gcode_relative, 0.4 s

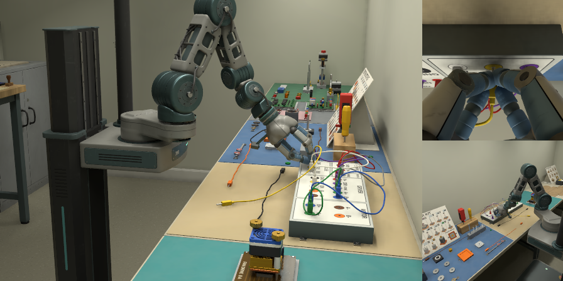R 567 62 72, 70 0 -71, 50 71 49, 3, tips 0 -6 158, 11 0 160, 0 17 157, -18 0 157. Base. Camera 617 -1551 525, -21 95 -24, 98 22 1

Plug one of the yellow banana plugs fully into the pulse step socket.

G91 G1 X-4.1 Y0.8 Z1.7 A-0.4 B12.8 C0.3 S0.0
M100 (thumb) 0.0 1.4 -1.1
M100 (index) -0.6 0.0 -0.9
M100 (middle) 1.0 -1.0 -1.0
M100 (ring) 1.1 1.0 -1.1
